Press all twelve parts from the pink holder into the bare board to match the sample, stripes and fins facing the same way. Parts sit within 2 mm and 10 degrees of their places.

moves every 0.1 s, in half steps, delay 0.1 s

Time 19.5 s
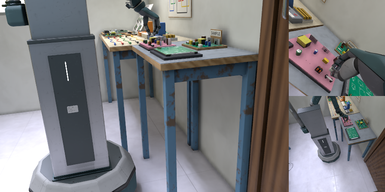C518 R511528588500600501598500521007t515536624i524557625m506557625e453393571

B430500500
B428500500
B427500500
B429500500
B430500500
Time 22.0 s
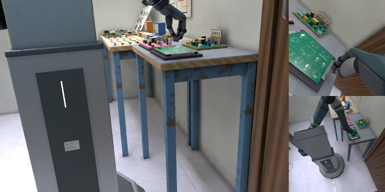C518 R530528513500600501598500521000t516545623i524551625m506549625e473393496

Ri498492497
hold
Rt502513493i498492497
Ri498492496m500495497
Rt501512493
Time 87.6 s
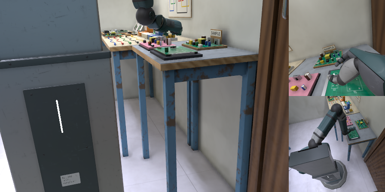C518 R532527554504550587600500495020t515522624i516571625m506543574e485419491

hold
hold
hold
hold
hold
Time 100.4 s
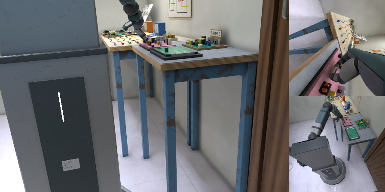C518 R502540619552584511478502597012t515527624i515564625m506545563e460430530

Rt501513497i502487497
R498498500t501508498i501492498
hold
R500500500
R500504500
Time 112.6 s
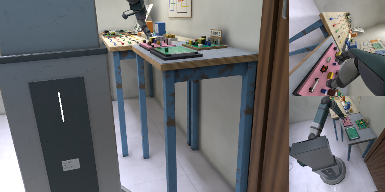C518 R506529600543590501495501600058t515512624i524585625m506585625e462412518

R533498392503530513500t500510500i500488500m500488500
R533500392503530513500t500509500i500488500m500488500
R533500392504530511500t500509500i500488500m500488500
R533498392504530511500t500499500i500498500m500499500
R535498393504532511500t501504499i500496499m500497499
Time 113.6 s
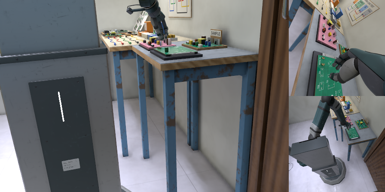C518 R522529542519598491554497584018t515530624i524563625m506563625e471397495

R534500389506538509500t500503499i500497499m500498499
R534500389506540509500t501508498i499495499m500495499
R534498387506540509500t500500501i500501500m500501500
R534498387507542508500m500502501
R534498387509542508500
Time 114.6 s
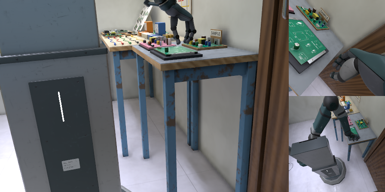C518 R535528490500600499596500528018t515531625i524563625m506563625e479393470

R511500466
hold
hold
R500500498500500500500
B501500500
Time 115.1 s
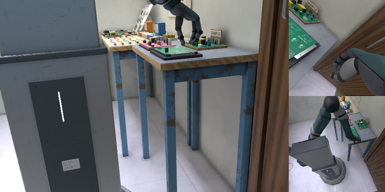C518 R537528484500600500598500521018t515530625i524563625m506563625e480393467

B506500500
B513500500
B522500500
B530500500
B537500500
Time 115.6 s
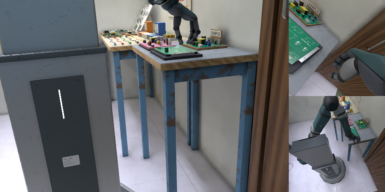C518 R535528492500600500598500521018t515530625i524563625m506563625e478393476

B544500500
B551500500
B557500500
B562500500
B566500499
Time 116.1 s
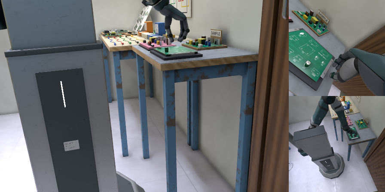C518 R528528521500600500598500521018t515530625i524563625m506563625e471393502

B569500499
B572500500
B574500500
B574500500
B574500500
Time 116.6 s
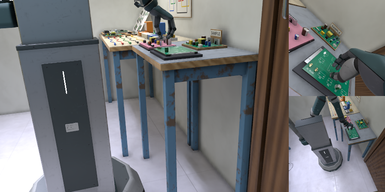C518 R519528558500600500598500521018t515530625i524563625m506563625e462393538

B573500500
B572500499
B568500499
B564500500
B559500500
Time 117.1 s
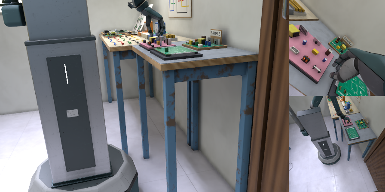C518 R510528592500600500598500521018t515530625i524563625m506563625e453393573

B554500500
B548500500
B542500500
B534500500
B527500500
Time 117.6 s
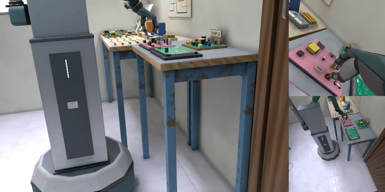C518 R505528613500600500598500521018t515530625i524563625m506563625e447393597

B519500500
B511500500
hold
hold
hold
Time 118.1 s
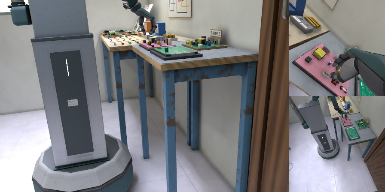C518 R504528618500600500598500521018t515530625i524563625m506563625e446393602

hold
hold
hold
R498510500
R496522499
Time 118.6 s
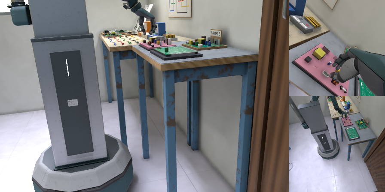C518 R503530618500600500598500521018t515530625i524563625m506563625e446394602

R498538500
R500546500
R500542500
R500534500
R500522500
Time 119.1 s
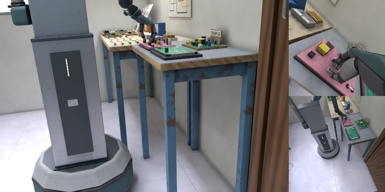C518 R503539618500600500598500521018t515530625i524563625m506563625e454401604

R500514500
R500506500
hold
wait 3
R498500502t500506500i500496500m500495500
R497500505
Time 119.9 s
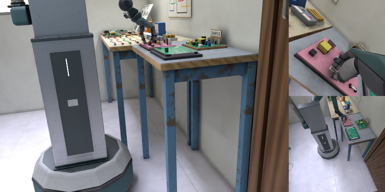C518 R503541618500600500598500521017t515531625i524563625m506563625e456402604

Rt500506500i500495500m500495500
Rt500506500i500495500m500495500
Rt500504499i500499500m500498499
Rt501510496i499497498m500496497
Rt502516494i498494497m499493496
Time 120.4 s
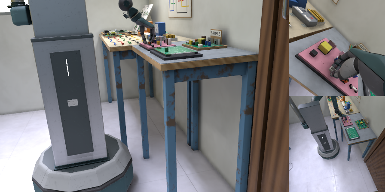C518 R503541618500600500598500521008t515536625i524559625m506559625e456402604

Rt502518493i498492497m499492496
Rt502516494
hold
R500496500
R500490500t501515494
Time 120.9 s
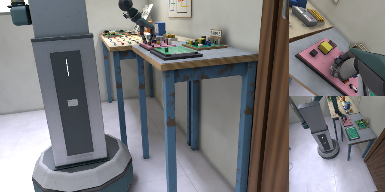C518 R503541618500600500598500521007t515537624i523560625m506559625e455402604

R500478500
R500466500
R500458500
R500456500
R500462500
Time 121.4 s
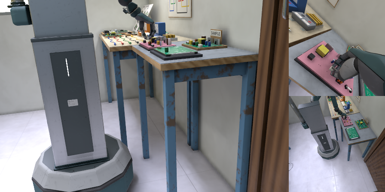C518 R503532618500600500598500521007t515537624i523559625m506558625e449396603

R500470500
R500484500
hold
hold
hold
B495500500
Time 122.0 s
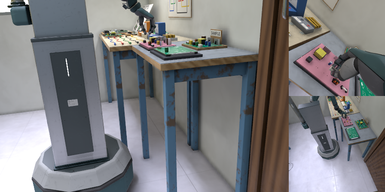C518 R503528618500600500598500521007t515537624i523559625m506558625e445393602

B487500500
B476500500
B467500500
R500500500 B458500500
B450500500
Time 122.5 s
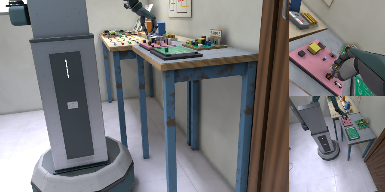C518 R507528603500600500598500521007t515537624i523559625m506558625e449393589

B443500500
B437500500
B433500500
B430500500
B428500500
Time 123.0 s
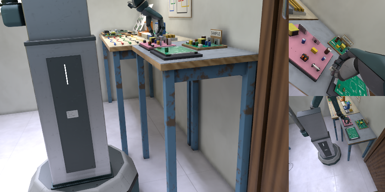C518 R514528574500600500598500521007t515537624i523559625m506558625e457393558

B427500500
Rt500515495i499491497 B429500500
B432500500
B436500500
B440500500
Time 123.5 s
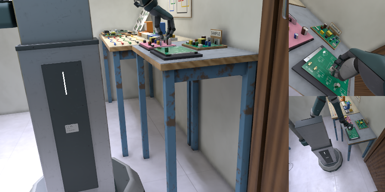C518 R524528536500600500598500521007t514536624i524558625m506559625e466393522

B446500500
B454500500
B463500500
B472500500
B481500500
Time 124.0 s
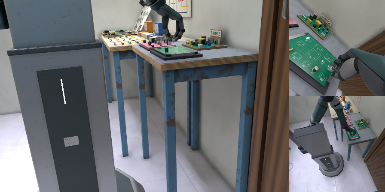C518 R528528517500600500598500521007t514536624i524558625m506559625e471393500

hold
hold
hold
Rt502516495
hold
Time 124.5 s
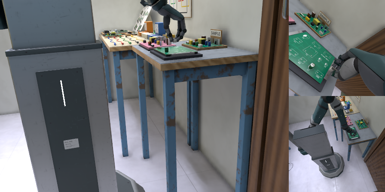C518 R529528515500600500598500521007t514536624i524558625m506559625e472393498

hold
hold
R482508519504498501500
R468516534506498501500
R473528529
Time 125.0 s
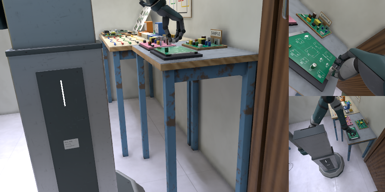C518 R525530519499600503598500522007t514536624i524558625m506559625e472394500

R489536512
R500536502
R500528502
R498520502
R500512500t503516494
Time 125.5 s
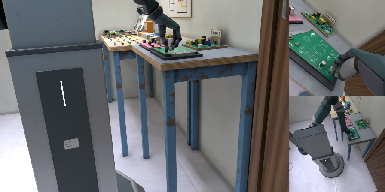C518 R524538520499600503598500522007t514536624i524558625m506559625e478399503

hold
hold
hold
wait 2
R498500502t503519493i498490497m500490496
R498500502500498502500t503520492i498490496
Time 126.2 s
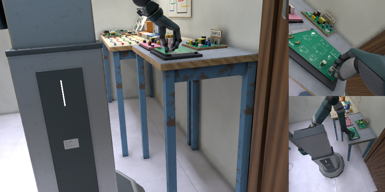C518 R524538520499600503598500522007t515537624i524558625m506558625e478400503

Rm500490495
hold
R500504500500500500500
R500506500
R498508500
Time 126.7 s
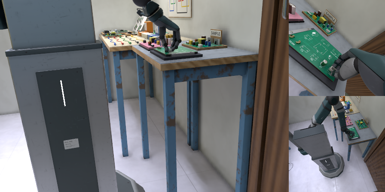C518 R524539520498600503597501522006t515537624i524558625m507558625e479400503

R498512500
R498514500
R498516500
hold
hold
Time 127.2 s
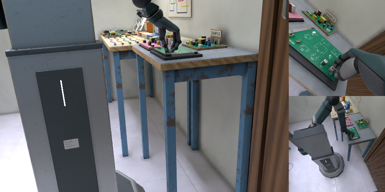C518 R524540520499600503597501522006t515537624i524558625m507558624e480401503

hold
hold
hold
R498516502t504525489i497488495m499489495
R498520502t504526489
R498522500t503527488i498489496m499488495
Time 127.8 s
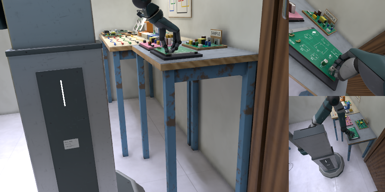C518 R524540520499600503597501522006t515537624i523558624m507558624e480402503

R498522500
R498522500
R498524500
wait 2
R498520502
R498516502
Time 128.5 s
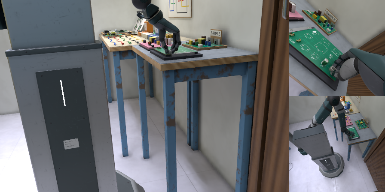C518 R524541520499600503597501522006t515537624i524558625m507558624e480402504

hold
hold
hold
R500508502t502514495i499494498m499494497
R500500502t499500500i500499500m500499500
R500500502t500498500i500502500m500502500
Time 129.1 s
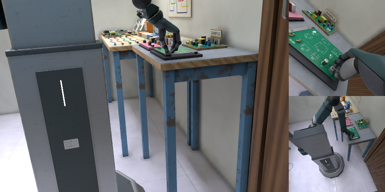C518 R524540520498600503597501522007t515536624i524558625m507558624e480401503

R500500502t500498500i500503500m500502500
R500490502i500502500
R500478500
R500464500i500499500
R500456500t500499500
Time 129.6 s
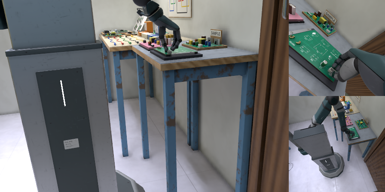C518 R524536520498600503597501523012t514534624i524561625m507560624e477398503

R500456500t501498500i500500501m500501500
R500466500i500501500
R500482500i500501500m500501501
Ri500501500m500501501
hold
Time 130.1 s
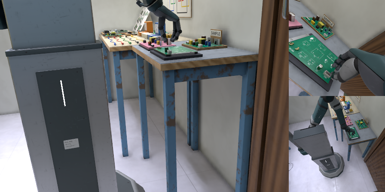C518 R524529520498600503597501523015t515532624i524562625m507562625e471393501

hold
B502500500
B509500500
B518500500
B528500500
B537500500
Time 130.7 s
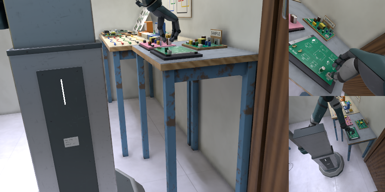C518 R523529526498600503597501523015t515532624i524562625m507562625e469393507

B546500499
B554500499
B560500499
B565500499
B569500499
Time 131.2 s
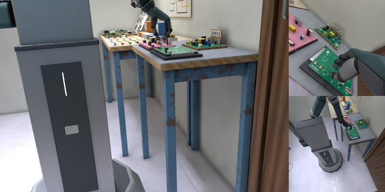C518 R515529557498600503597501522015t515532624i524562625m507562625e462393535

B572500499
B572500500
B572500499
B570500499
B567500499
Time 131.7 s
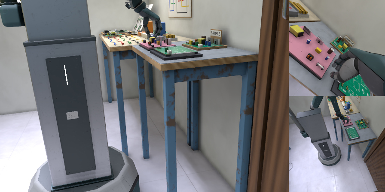C518 R506529593498600503598501522015t515532624i524562625m507562625e453393571

B563500500
B557500500
B551500499
B543500499
B534500500
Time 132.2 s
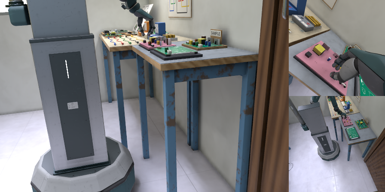C518 R500529617498600503598501522015t515532624i524562625m507562625e447393598

B524500500
B514500500
hold
hold
hold
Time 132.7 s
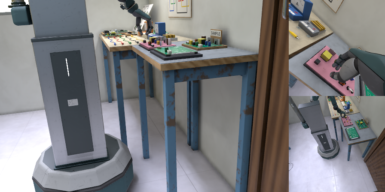C518 R499529624498600503598501522015t515532624i524562625m507562625e445393605

hold
hold
hold
R505498497489488504500t500499500i500501500m500501500
R510496492478472510500
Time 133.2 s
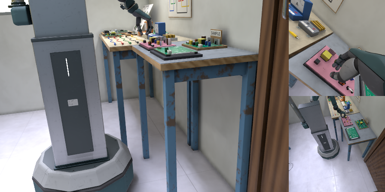C518 R499529623497600500597503525015t515532624i524562625m507562625e445393605

R517494487466456515500
R520492484461442520500
R520492482461434522500
R518492481463432523500
R518494481468432524500
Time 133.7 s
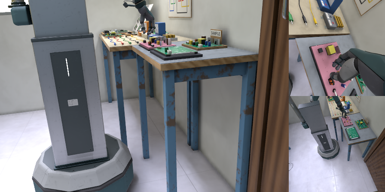C518 R503527618490593464571532563016t515531624i524563625m507562625e446393605

R519496479472430527500
R519496477476430528500
R517498477480430528500
R515498477484428529500
R515500477488428530500
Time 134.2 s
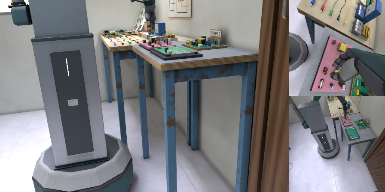C518 R508526612500581441512558581016t515531624i524563625m507562625e452399605

R516500475493430531500
R516502473497430532500
R518502473501432533500
R517502475507432534500
R517502475511434533500
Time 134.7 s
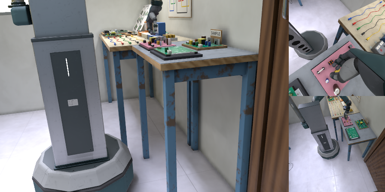C518 R513526605513582445447553566016t515531624i524563625m507562625e461408604

R518504473515436534500
R518506471519438535500
R520506474523440536500
R522506474529442535500
R522508474532446533500
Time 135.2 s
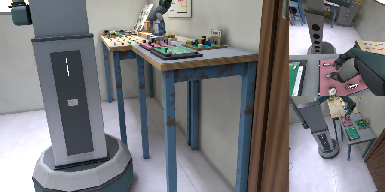C518 R519528597508596473405516527016t515531624i524563625m507562625e470420600

R517516477529456529500
R513522484524468521500
R507532495514482513500
R502538500
R500536502
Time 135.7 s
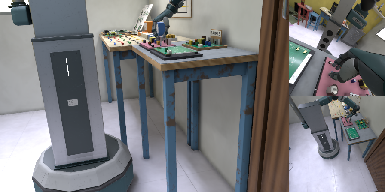C518 R521535595498599488400499509016t515531624i524563625m507562625e476434597

R500528502
R500520502
R500512500
R500506500
hold
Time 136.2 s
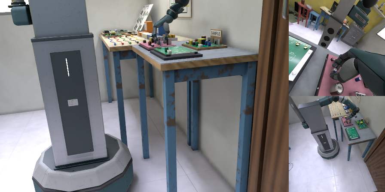C518 R521539595498599488400500509016t515531624i524563625m507562625e477438597

hold
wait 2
R498500502t500504500i500495500m499495500
R497500505
Ri500495500m500495500
Rt500503500i500494500m500495500
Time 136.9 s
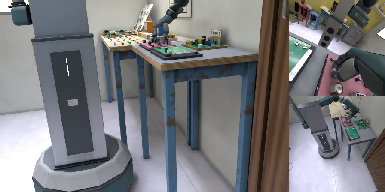C518 R520539596499599487400500509009t515534624i524558626m506558625e477437598

Rt500503500i500495500m500495500
Rt500499501i500494500m500500499
Rt500502499i499498499m500499499
Rt501507498i499498498m500497498
Rt501511496i499497498m500495498
